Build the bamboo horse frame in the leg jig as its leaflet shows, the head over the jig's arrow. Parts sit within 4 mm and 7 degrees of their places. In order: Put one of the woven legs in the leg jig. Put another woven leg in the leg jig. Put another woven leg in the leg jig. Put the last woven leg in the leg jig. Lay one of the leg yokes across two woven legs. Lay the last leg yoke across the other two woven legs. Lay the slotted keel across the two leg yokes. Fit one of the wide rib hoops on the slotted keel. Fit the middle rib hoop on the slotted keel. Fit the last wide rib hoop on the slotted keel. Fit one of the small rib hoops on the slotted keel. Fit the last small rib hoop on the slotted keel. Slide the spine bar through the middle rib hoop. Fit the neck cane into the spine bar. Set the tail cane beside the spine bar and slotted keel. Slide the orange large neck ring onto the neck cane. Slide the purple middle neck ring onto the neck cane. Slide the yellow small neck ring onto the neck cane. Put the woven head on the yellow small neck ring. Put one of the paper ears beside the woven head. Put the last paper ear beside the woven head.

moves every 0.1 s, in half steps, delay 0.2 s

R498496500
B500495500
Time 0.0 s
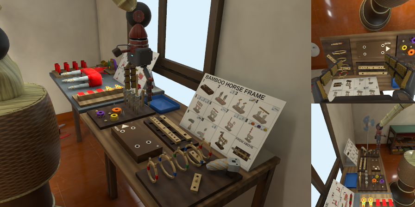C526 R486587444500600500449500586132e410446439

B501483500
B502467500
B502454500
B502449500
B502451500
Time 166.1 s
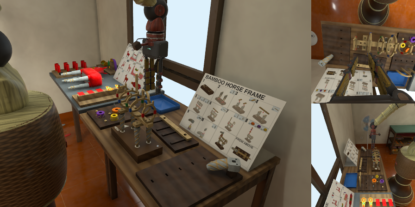C526 R501584458500600499430501572037e424449431

R518516558502460500500
R518518560502460500500
R518520560502462500500
R518520560502462500500
R518520558502462500500
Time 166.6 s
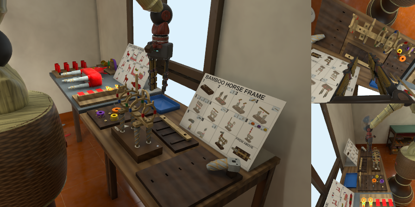C526 R506589473500600499410500544037e431455439

R516524557502460498500
R516528557502460498500
R516532555502460500500
R515534551502462500500
R515540547502462500500
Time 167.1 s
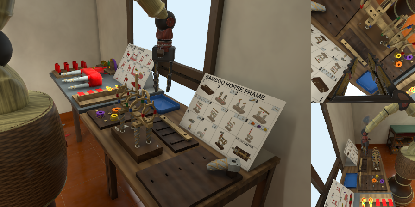C526 R511596489500600499401500511037e438462448

R513544545502462498500
R512548541502460498500
R510550535502460500500
R511554531502462500500
R509560529502462500500
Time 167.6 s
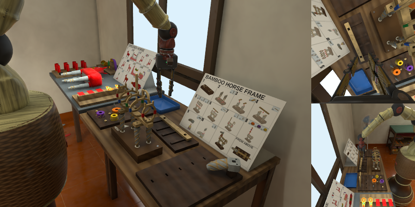C526 R514608500500600499403500477037e445473457

R509570525502464498500
R506584521502472498500
R504590516502484498500
R501582508500492500500
R502562504
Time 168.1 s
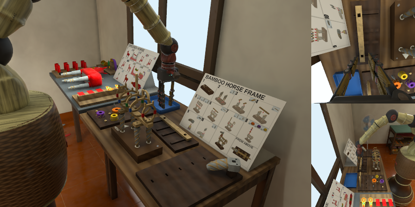C526 R517628507500600499412499452037e452487464

R500542498
R500522498
R498508496
hold
hold
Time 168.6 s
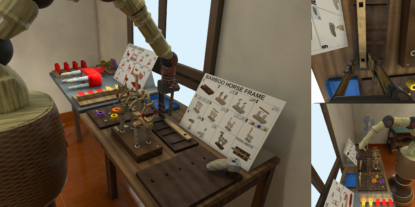C526 R517638508500600499413499451037e455495467

hold
hold
hold
R500496496
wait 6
R498508498
R500520498502502500500
R500524496
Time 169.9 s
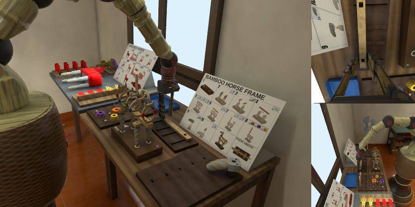C526 R517639508500600499413500451037e455495467

R502518498
hold
hold
hold
R498496496
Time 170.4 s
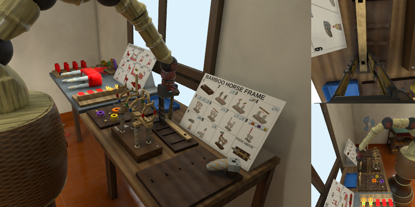C526 R517643508500600500413500452037e456498467

hold
R500498498500500500463
R500496498
hold
hold
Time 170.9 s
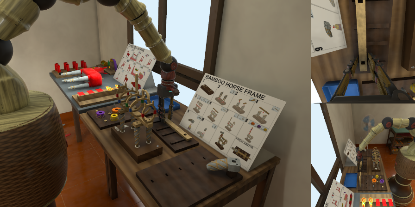C526 R517643508500600500413500451037e456498467

hold
hold
hold
hold
hold
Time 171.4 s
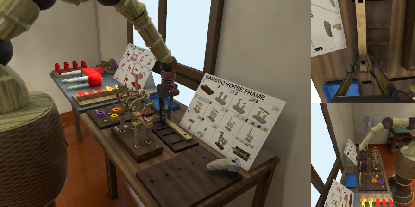C526 R517643507500600500413500451026e456498467

hold
hold
hold
R498486498
R498464498
R496434496
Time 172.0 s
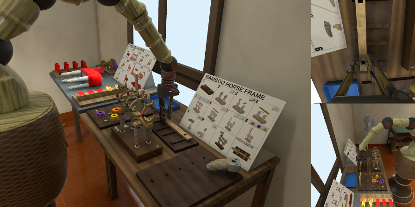C526 R517643507500600500413500452025e456498467

R489406491
R480388486
R472382481
R461388476498498500500
R451394471498496502500
